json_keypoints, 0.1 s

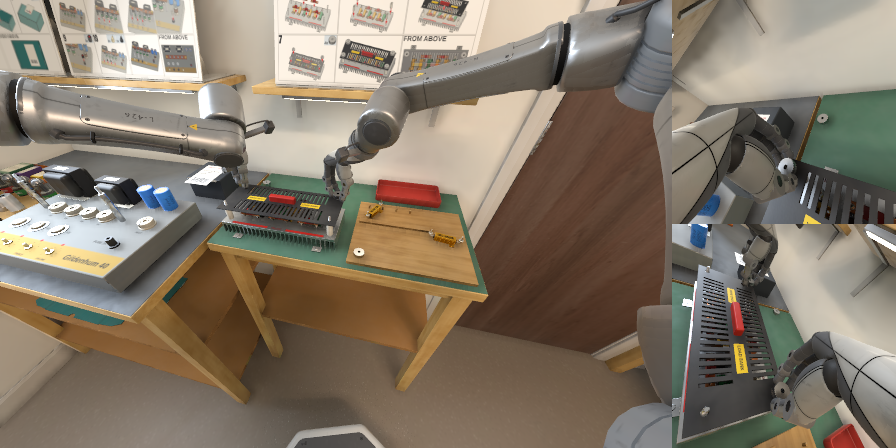R 633 -54 98, 0 0 -100, 86 52 0, 18, tips 16 34 134, 26 68 136, 6 68 135, -11 47 60. L 717 208 99, 0 0 -100, -87 -50 0, 18, tips 16 -34 134, 26 -69 135, 7 -69 135, -12 -47 60. Base. Head -5 41. Camera 141 -8 420, 75 -6 -65, -8 -100 0
{"right": {"points": [632.4, -54.1, 218.1, 616.6, -64.3, 98.1, 649.0, -44.7, 98.1], "thumb": [15.9, 34.0, 133.8], "index": [26.2, 67.8, 135.7], "middle": [6.0, 68.2, 135.1], "ring": [-10.8, 46.9, 60.2]}, "left": {"points": [717.2, 208.0, 218.7, 700.5, 198.3, 98.7, 733.5, 217.3, 98.7], "thumb": [15.9, -34.4, 134.0], "index": [25.9, -68.6, 134.9], "middle": [6.7, -68.8, 135.4], "ring": [-11.5, -46.9, 60.2]}, "base": [0.0, 0.0, 0.000], "head": [-0.082, 0.708]}

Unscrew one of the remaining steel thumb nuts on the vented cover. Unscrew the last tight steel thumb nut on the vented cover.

{"right": {"points": [633.0, -54.7, 218.9, 615.7, -64.0, 98.9, 649.6, -45.1, 98.9], "thumb": [15.9, 33.2, 133.7], "index": [26.0, 68.8, 135.6], "middle": [6.0, 69.2, 135.1], "ring": [-10.8, 46.2, 60.5]}, "left": {"points": [717.5, 208.4, 220.6, 700.4, 200.3, 100.7, 734.0, 217.3, 100.6], "thumb": [15.9, -34.9, 133.5], "index": [25.9, -69.7, 134.9], "middle": [6.6, -69.6, 135.2], "ring": [-11.1, -46.3, 60.4]}, "base": [-0.1, 0.1, 0.001]}
